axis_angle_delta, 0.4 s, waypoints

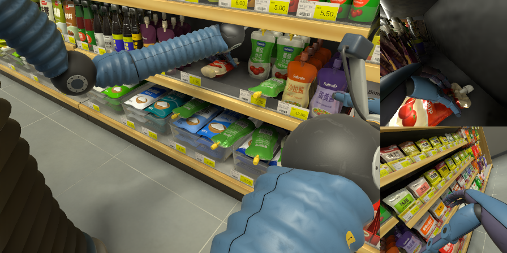R 797 -18 657, 45 86 -26, 89 -46 0, 116, tips 15 -27 139, 23 111 142, 6 111 142, -11 111 137. L 738 698 439, 41 41 -82, 65 -76 -5, 47, tips 15 3 142, 24 -58 143, 6 -60 143, -10 -56 138. Camera 468 -317 866, 10 81 -58, 99 -13 -2

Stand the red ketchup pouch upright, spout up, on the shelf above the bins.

right position: 0.0 0.0 0.0; rotation: 0.42 -0.89 0.15 0.1
left position: 0.0 0.0 -0.1; rotation: -0.22 -0.17 0.96 0.1; gripper: 2.9; thumb: 0.0 0.0 0.0; index: -0.1 0.9 -0.1; middle: 0.0 0.9 -0.1; ring: 0.0 0.8 -0.1
